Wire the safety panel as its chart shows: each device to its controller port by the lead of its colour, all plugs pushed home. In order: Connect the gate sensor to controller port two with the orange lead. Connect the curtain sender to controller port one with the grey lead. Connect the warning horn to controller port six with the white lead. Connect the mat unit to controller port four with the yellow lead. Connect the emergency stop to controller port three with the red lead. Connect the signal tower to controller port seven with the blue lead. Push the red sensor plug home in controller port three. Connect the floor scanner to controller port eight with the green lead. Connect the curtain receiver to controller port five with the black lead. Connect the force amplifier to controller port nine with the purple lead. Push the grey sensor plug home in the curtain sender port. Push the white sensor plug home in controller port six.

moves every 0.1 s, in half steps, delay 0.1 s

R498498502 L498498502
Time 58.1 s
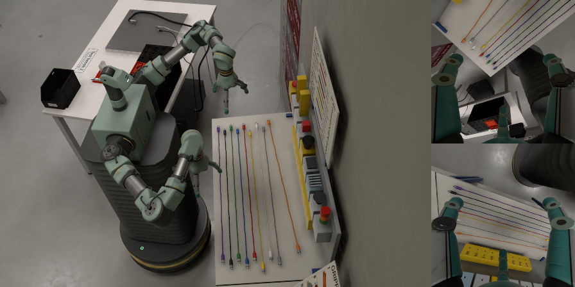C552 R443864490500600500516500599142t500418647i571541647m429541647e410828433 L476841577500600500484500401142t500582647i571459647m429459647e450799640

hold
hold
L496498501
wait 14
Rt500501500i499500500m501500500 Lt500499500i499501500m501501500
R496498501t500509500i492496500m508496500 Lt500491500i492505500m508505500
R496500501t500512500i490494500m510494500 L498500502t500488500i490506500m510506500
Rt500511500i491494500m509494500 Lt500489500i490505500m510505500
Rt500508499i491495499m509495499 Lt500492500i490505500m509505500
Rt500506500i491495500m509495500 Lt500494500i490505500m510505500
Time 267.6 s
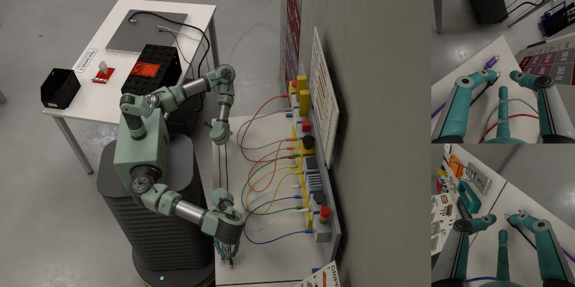C552 R464926432502566425498575566028t500478647i519511646m481511647e471845421 L460926604499566575499425566028t500522647i519489647m481489647e470846616

L496502496
hold
hold
hold
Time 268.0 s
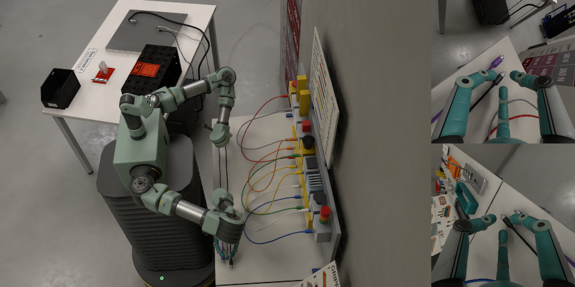C552 R464927433502566425498575566028t500478647i519511646m481511647e471845422 L460927603499566575499425566028t500522647i519489647m481489647e470847615

hold
R498498500
L500498500
R498498498 Le496510506
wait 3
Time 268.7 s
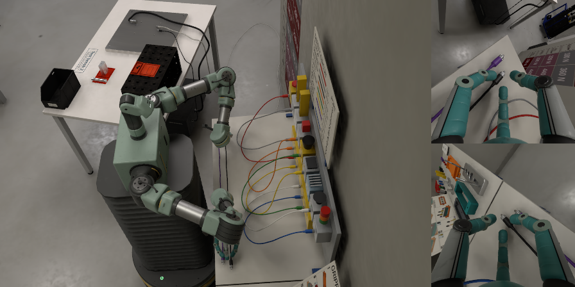C552 R464927432502566425498575566028t500478647i519511646m481511647e471846421 L460927603499566575499425566028t500522647i519489647m481489647e469848616

R514510484500502498500e485520474 L514508512498500500500
R529522471e475532460 L528520525
R531528469e475532460 L527524527
R520524484502500500500 L518520514
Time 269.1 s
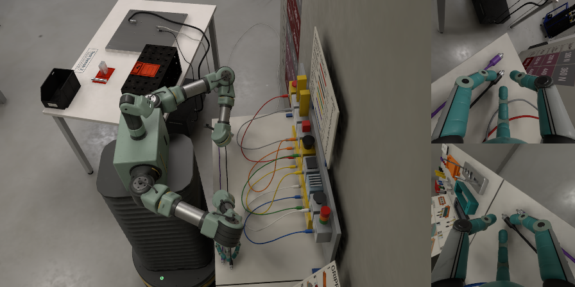C552 R467929429501567425499575567028t500478647i519511646m481511647e468850416 L464929606498567574499426567028t500522647i519489647m481489647e467850620

R512516496 L510516504
R508514500 L510514500
R512510500 L510512500
R514508502 L514508500
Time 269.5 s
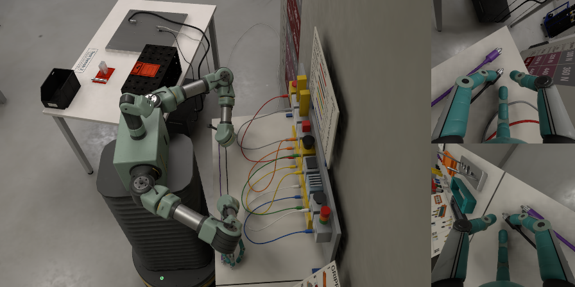C552 R470933428501567426499574567028t500478647i519511646m481511647e467852415 L466933607498567574499426567028t500522647i519489647m481489647e466853621

R514506502 L512506500
R510504502 L510504500
R500506502 L502506498
R494510504t500503500i498499500m502499500 L494510496t500499500m501500500
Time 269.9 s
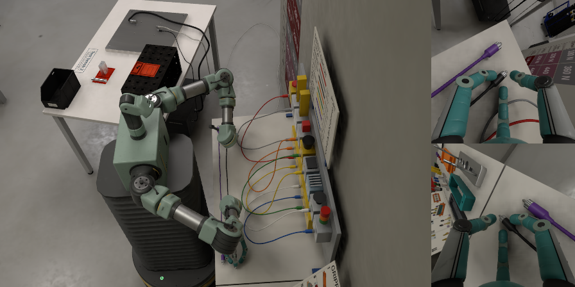C552 R472935428501567426499574567028t500478647i519511646m481511647e467853416 L468934607498567574499426567028t500522647i519489647m481489647e466854621

R492510504t500504498i496498498m505498498 L492510494t500495498i495503498m506503498
Rt500509496i491496496m511496495 Lt500491496i489505495m511505495
Rt500513494i486495493m516494492 Lt500487495i485506493m517506492
Ri487496495m513495494 Lt500490496i487505494
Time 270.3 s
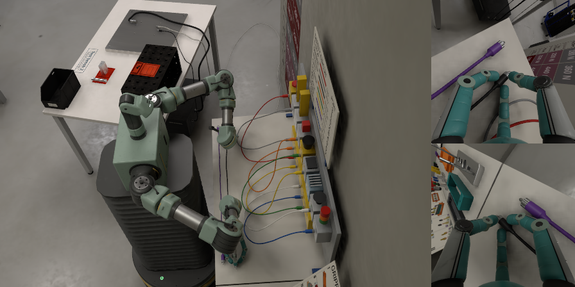C552 R471936429502567426499574567014t500484644i514505644m486505644e468854417 L468936606499567574499426567015t500516644i514494644m486494644e466856620

Rt500504498i490498496m510497496 Lt500495498m511504495
Rt500503499i488497495m511497495 Li488505494m512504494
Rm512497495 Lt500497499
R498494500m512497494 L498492500m512503494
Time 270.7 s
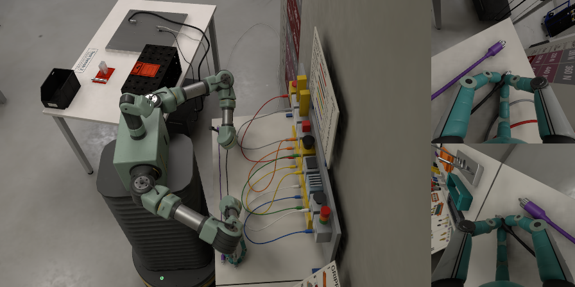C552 R471936429502567426499574567010t500488643i514505644m487504643e468854417 L468936606499567574499426567010t500511642i513495644m487496644e466856620

R498482502 L498482498i488504494
R498466504 L498466496
R498448508i487496494 L498448492
R498450510 L498450492m512502494
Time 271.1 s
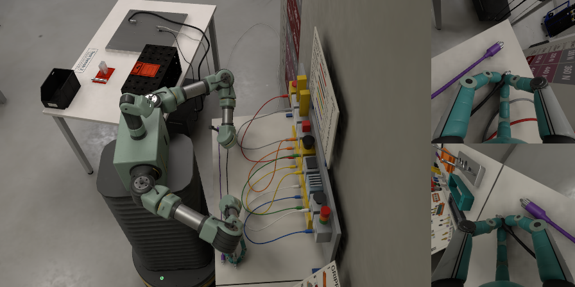C552 R471933429502567426499574567010t500489643i514505644m487504644e468850417 L468932606499567574499426567010t500511643i513495644m487496644e467851619

R498466506m513498494 L498466494
hold
R498496500
hold
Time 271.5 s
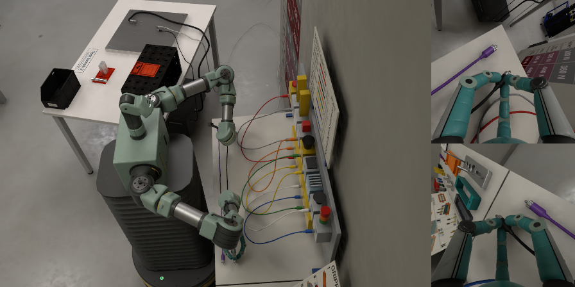C552 R471928430502567426499574567010t500489643i513505644m487504644e469846417 L468927605499567574499426567010t500511643i513495644m487496644e468847619

Ri487497493
R500486504498498500500 L500488498500502500500i487503494
R506468508500492500500 L506468492500508500500m513502494
R516438518500484500500e502476504 L514438484500516500500e504456496
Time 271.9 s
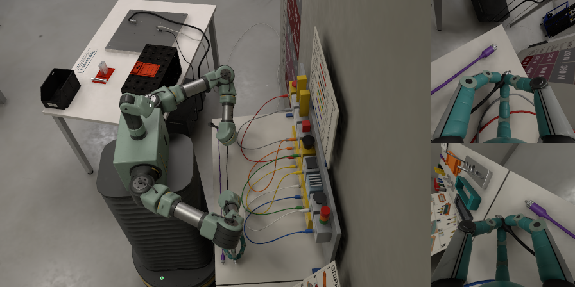C552 R472927431502567426498574567010t500489643i513505644m487504644e470845418 L468926605499567574499426567010t500511643i513495644m487496644e468846618

R521412526502474500500e502438508 L522410478498524500500
R527404541502468500500e508424520 L526398477498532500500
R529410555500462500500m514499493e517422542 L530400481498538500500m513502494
R531432575500460502500e523448556 L532416489500542500500
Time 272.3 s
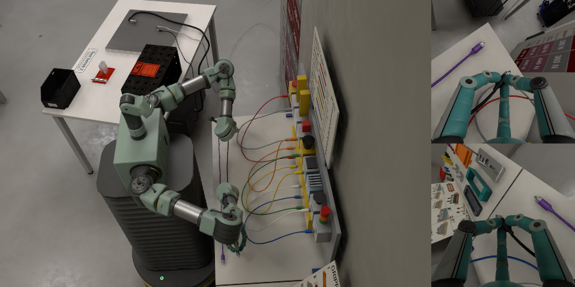C552 R476913436514568428488573567010t500489643i513505644m487504644e470833421 L473911601511568573510427567010t500511643i513494644m487496644e468833618

R532452593500456502500e529472569 L534430495500544502500m513501494
R534466605502454502500i486497493e529490575 L534440499500544502500
R532472609502454502500e527498575 L534444501498546502500i487504493
R532472609502454500500e525498570 L536442501498546500500e459496557
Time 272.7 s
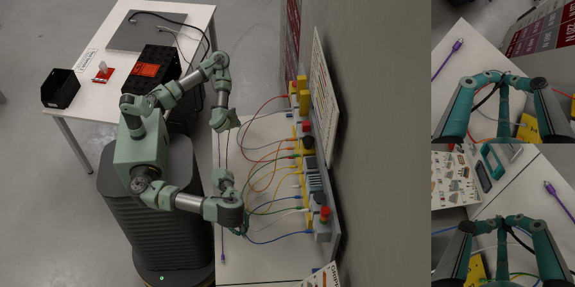C552 R483904452532568434469573561010t500489643i514505644m488505644e475828434 L480899600529569567528427563009t500510643i513494644m487495644e463828624

R532472609502454500500t500501500e521502564 L534442501498546500500t500498499e455498559
R532474609502454500500e519510556 L536442501500546500500e453502557
R532476607502454502500e515516548 L538444501500548500500e445514565
R534474607502454500500e511508546 L540444499498548500500e443528565
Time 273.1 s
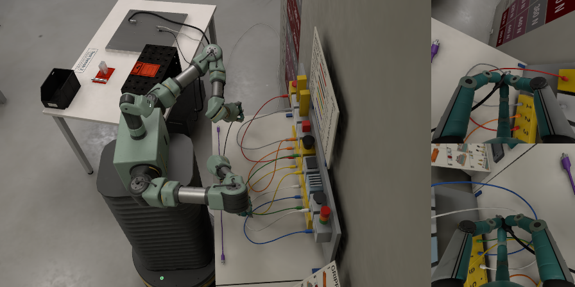C552 R489900472548569446453572551010t500489643i514505644m488505644e479828445 L487890600546570555546428553009t500510643i513494644m487495644e454827635

R534474607502452500500e509512542 L538442499498548500500
R532474607502452500500 L534442501498546500500
R532474605502452502500e507524526 L530442501500548500500
R536478597502454500500 L534444495500546500500
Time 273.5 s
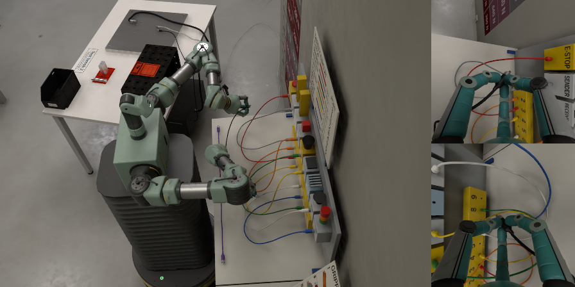C552 R496896492561570463440572535010t500489643i514505644m488505644e481830453 L494880600559571539559429539009t500510643i513494644m487495644e443833646

R544488585502456498500m514499493 L540450481500546498500i486504493e470538525
R553508565502460496500 L555460461500542496500
R565528539502464494500 L567474437502538494500
R576546517500468492500i485497492 L578484417502534490500m514501494
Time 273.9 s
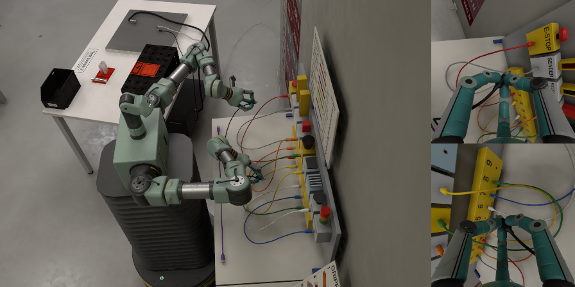C552 R505895508569570480433572519010t500489643i514505644m488505644e481844452 L503872596568570521567429522009t500510643i513494644m487495644e442839648

R582558502500470490500 L582490406502532488500
R584560498500472490500e467626449 L584496404502530488500
R584560502500476490500m515499493 L584504406502524490500
R578554514500484492500 L578516417500518492500
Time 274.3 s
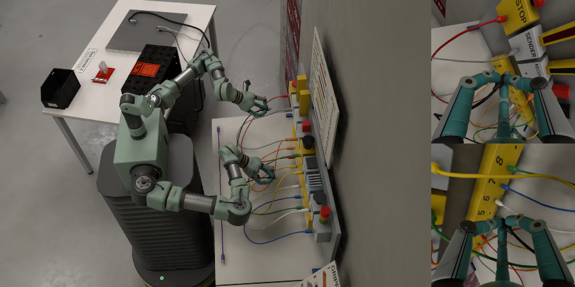C552 R520905510574567493434575507010t500489643i513505644m488505644e477866444 L518871579575566509565425508010t500510643i513494644m487495644e453843638

R569550529500490492500 L569528433500510494500
R557548545500496496500t500505498i487495494m513495494 L557534455
R545550555 L545534475
R531546549t500505498 L532528491
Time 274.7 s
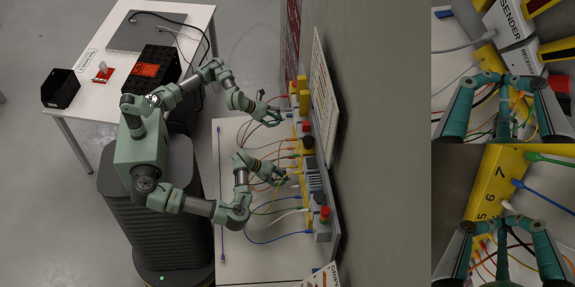C552 R533914516577564496436577503009t500490643i514505644m488505644e477871451 L531876568577564505564423504010t500510643i513494644m487495644e460849630

R519542536t500505498 L522520496i486503493
R512528518i486495493m514495493 L510514498
R504514508
R500504500t500505498
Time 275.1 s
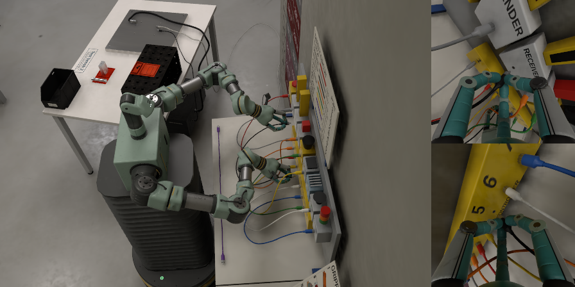C552 R537921522577564496436577503008t500491643i514505644m488504644e477873456 L535880568577563504563423504010t500510643i513494644m487495644e461852628

L498496498t500499499
Ri485494493
R498496498500500498500
Rt500506497m515495493
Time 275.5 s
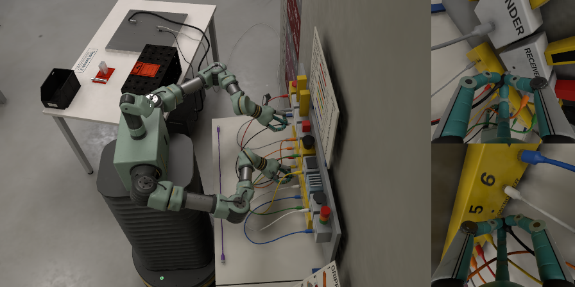C552 R537921523577564497436577503008t500491643i513505645m488504644e476874456 L536880568577563504563423504010t500510642i513494644m487495644e461852628

Lt500499500
R496498498
Rm515494492 Li485504493
Ri484494492 Lm514501493
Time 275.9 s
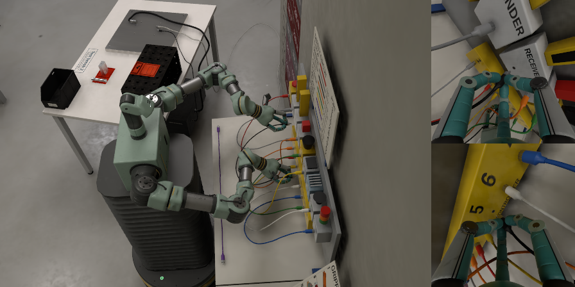C552 R537921523577563497437577503008t500491643i513505645m488504645e476874456 L536880568577563504563423504010t500510643i513494644m487495644e461852628

R496498498 L496496496i485504492
L496496494
Rt500506497m516495492
hold
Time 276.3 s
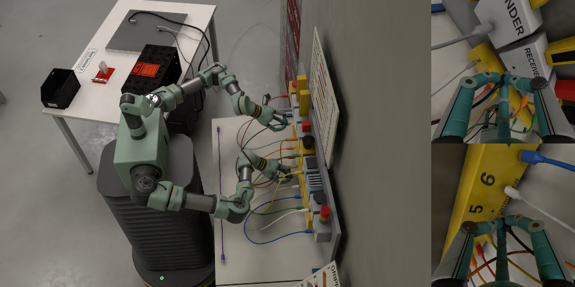C552 R537921522577563497437577503008t500491643i513505645m487503645e476874456 L535880568577563504563423504010t500510643i513494644m487495644e461852628

hold
R506494496500498500500t500508496i482492490m518493490 L508494498500500506500t500497498i483505490m517502491
R514492496500494500500t500510494i479490487m521492487 L518490496500498510500t500495497i480506488m520503489
R518490494t500511494i478490486m522491486 L522490496500498510500t500494497i480507488m520504489
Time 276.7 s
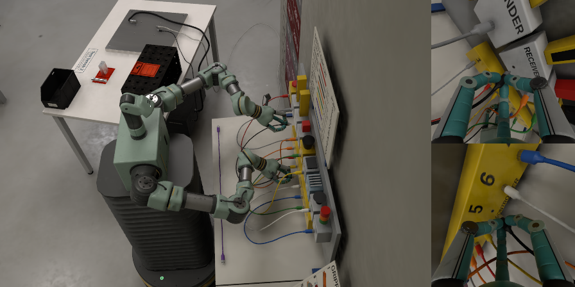C552 R537921522577564497436577503007t500492643i513505645m488503645e477873456 L536880568576565504565424504009t500510642i513494644m487495644e462851627

R516494496 L516494496t500495498i479507488
R512496496 L510498498t500496498i479507487
R510496498 L508496500m521504488
R508496498 L508496498
